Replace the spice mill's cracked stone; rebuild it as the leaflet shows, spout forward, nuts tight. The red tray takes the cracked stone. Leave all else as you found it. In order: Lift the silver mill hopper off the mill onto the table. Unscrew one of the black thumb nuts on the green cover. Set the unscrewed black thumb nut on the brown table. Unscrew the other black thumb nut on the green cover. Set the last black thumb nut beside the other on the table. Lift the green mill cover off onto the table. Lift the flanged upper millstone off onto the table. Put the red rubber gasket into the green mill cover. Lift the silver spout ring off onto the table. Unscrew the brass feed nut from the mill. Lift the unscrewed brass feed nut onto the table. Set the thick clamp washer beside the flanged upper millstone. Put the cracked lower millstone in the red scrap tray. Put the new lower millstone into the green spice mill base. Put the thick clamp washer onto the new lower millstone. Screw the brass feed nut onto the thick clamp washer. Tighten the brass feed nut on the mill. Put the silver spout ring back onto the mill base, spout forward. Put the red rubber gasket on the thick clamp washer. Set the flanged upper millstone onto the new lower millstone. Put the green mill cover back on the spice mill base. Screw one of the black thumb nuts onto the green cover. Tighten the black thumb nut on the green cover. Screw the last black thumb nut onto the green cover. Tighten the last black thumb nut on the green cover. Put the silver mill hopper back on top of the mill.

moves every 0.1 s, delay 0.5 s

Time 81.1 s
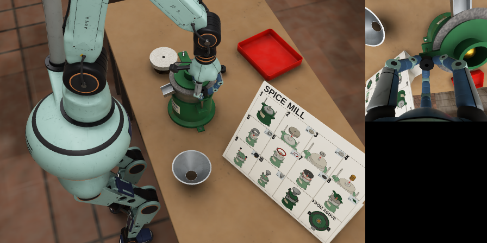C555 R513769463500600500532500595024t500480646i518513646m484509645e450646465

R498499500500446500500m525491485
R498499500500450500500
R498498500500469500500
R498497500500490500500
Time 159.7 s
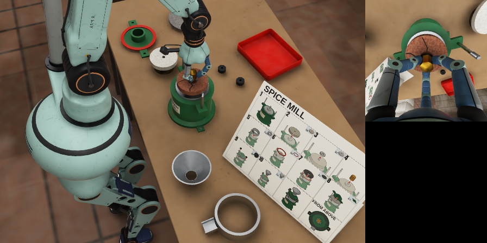C555 R507774485500600500538500593020t500482646i516511646m485509645e451646468

R498499501500448500500
R498499500500449500500
R498499500500449500500t500521489i480482486m519489488
R499499500500449500500
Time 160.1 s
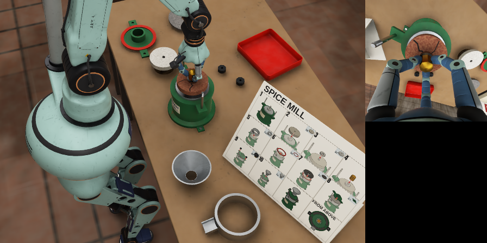C555 R507774486500600500462500593020t500482646i516510646m485508645e451646468

R499499500500452500500
R499499500500470500500
R499499500500490500500
Rt500518491i482484488m515489491
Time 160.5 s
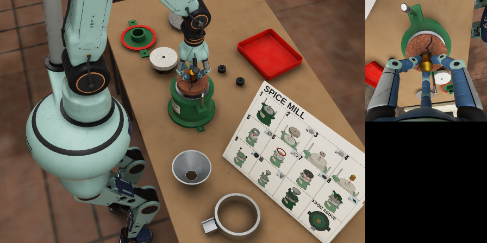C555 R506774486500600500408500539020t500481647i517510646m486508645e451646468

Rt500515493i486486491m511492494
Rt500512495i489490493m508494495
R500500500500501500500t500504498i496496498m503498498
R500500500500502500500t500499500i501501500m499501500
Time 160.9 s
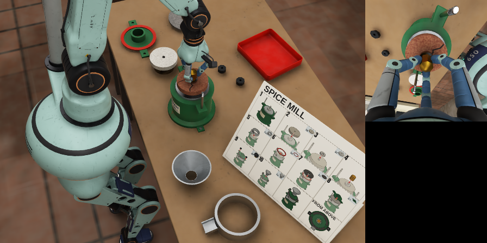C555 R506774486500600500401500484020t500482647i517510646m486508645e451646468

R500499500500502500500t500497500i502501500m498501500
R500500500500505500500t500496500i504502500m496502500
R500500500500522500500t500494499i504503499m494503500
R500500500500541500500t500496500i503502500m495503501
R501500500500550500500t500498500i501501500m496502501
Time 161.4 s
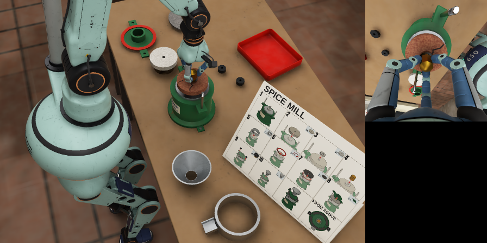C555 R506774486500600500401500485022t500480647i518510647m485509645e451646468

R501500499500553500500
R501500499500554500500
R500500500500554500500
R500500500500554500500
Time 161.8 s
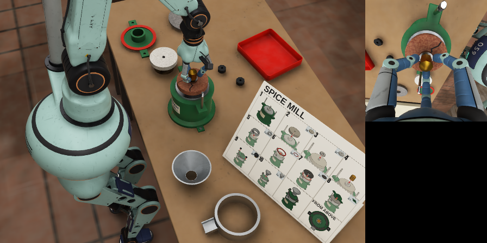C555 R506774486500600500400500509033t500475647i522512646m481511645e451646468

R500500499500553500500
R500500499500554500500
R500500499501554500500
R500500499501553500500
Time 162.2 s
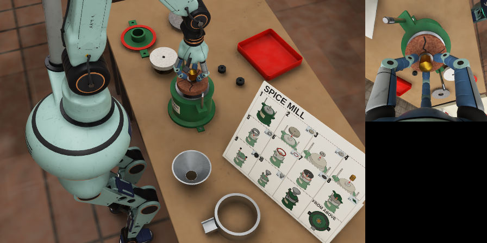C555 R506774486500600500438500578036t500474647i523513646m478513646e451646468

R500500500500554500500
R500500500500554501500
R499500500500553500500
R499500500500554500500
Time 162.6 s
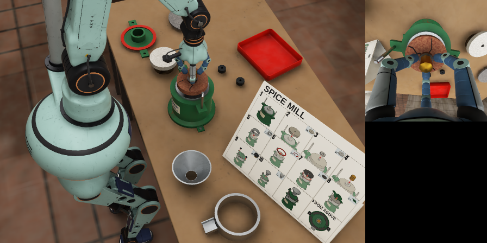C555 R506774486500600500516500599036t500474647i523513646m478513646e451646468

R499500500500553500500
R500500500500554500500
R500500500500554500500
R499500500501554500500
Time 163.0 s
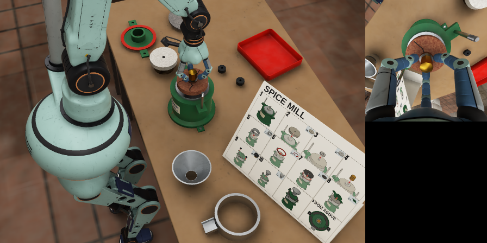C555 R506774485500600500583500556036t500474647i523513646m478513646e451646468

R499500500501554500500
R499500500500553500500
R500500501500554500500
R500500501500554500500
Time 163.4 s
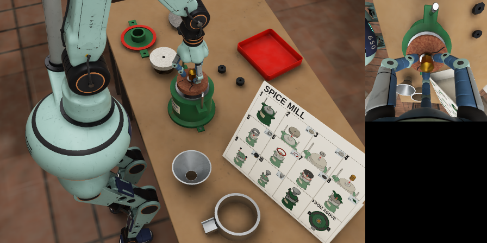C555 R506774485500600500598500478036t500474647i523513646m478513646e451646468

R500500501500554500500
R500500501500553500500
R500500501500554500500
R500500500500554500500
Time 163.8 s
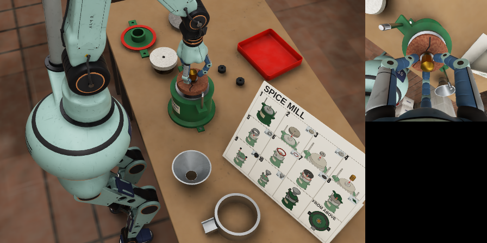C555 R506774485500600500550500413036t500474647i523513646m478513646e451646468

R500500500500550500500
R500500500500531500500
hold
hold
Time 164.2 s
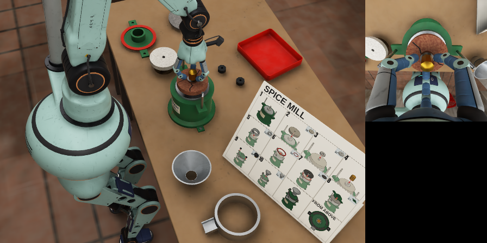C555 R506774486500600500470500405036t500474647i523513646m478513646e451646468

hold
R500500500500499500500t500505500i491495500m508495500
hold
R500500500500498500500t500505500i496498500m504498500
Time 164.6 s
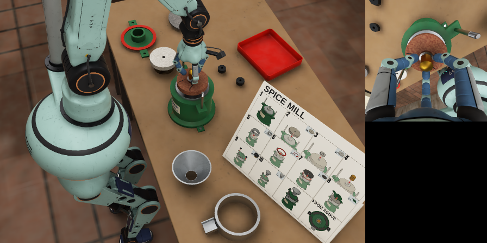C555 R506774486500600500422500437036t500474647i523513646m478513646e451646468

Rt500505500i500500499m503498500
R500500501500498500500t500501500i498499499m501500500
R500500501500495500500t500507497i488493495m509495496
R500500500500479500500t500512494i480488490m516491491
R500500500500461500500i482489491m514492492
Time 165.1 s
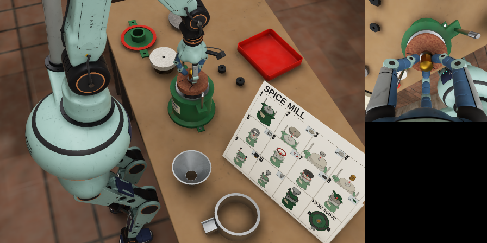C555 R506774486500600500423500437026t500477647i518510647m483510647e451646468

R500500500500452500500t500512494i481487489m516493491
R500499500500448500500t500513494i480486488m518493490
R500499500500448500500t500514493i478485486m520491488
R500499500500447500500t500516492i476483484m522490486
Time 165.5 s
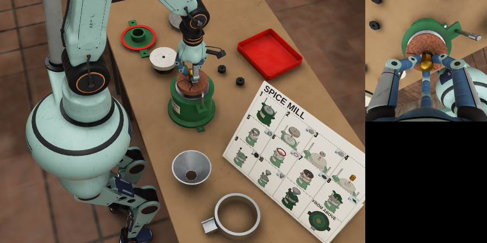C555 R506774486500600500426500433023t500480647i518511647m485508646e451646468

R500499500500446500500i475482483m523490485
R500499500500447500500
R500499501500447500500i476482484
R500499501500447500500
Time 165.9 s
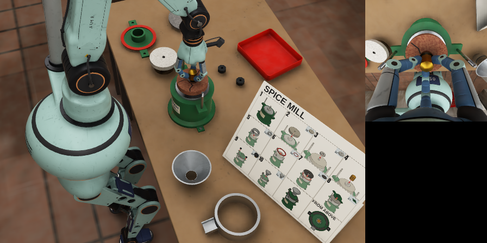C555 R506774486500600500485500401020t500482646i517511647m486507646e451646468

R500499501500447500500
R500499501500447500500m524491486
R500499501500447501500
R499499502500447501500
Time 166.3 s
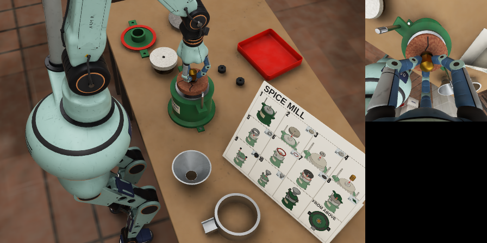C555 R506774485500600499560499420020t500482646i517511647m486507646e451646468

R499499502500447500500
R499499501500446500500i476481484m525492485
R499499502500447500500
R498499502500448500500i477482484
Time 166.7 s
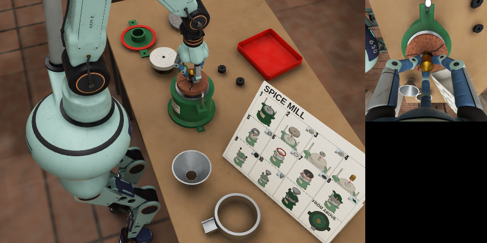C555 R506774485501600500599499489020t500482646i516511647m486507646e451646468

R498499501500448500500
R498499501499447500500
R498499501499447500500
R498499501500447500500
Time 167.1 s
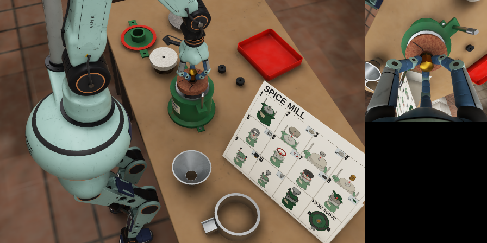C555 R507774485500600500576499565020t500482646i516511647m486507646e451646468

R498499500500447500500i477482484m526493485
R498499500499446500500
R498499500499447500500
R498499500500447500500
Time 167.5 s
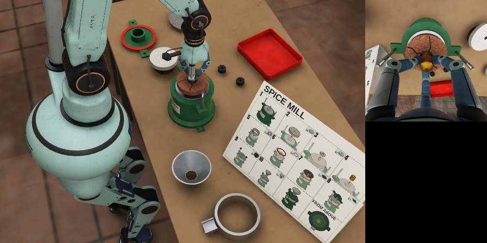C555 R507774486500600500507500600020t500482646i516511647m486507646e451646468

R498499499500447500500
R498499499500451500500
R499498499500470500500
R499498499500490500500i474484483m523493486
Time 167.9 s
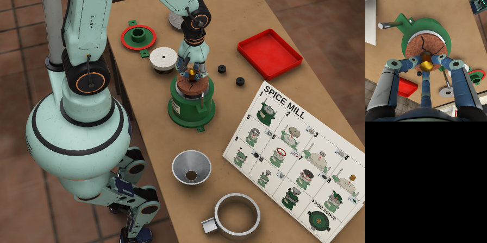C555 R507773486500600500432500574020t500482646i517510647m486508646e451646468

R500498499
Ri473485483m521492487
Rt500514494i475487486m518493490
Rt500515492i473487484m519492488
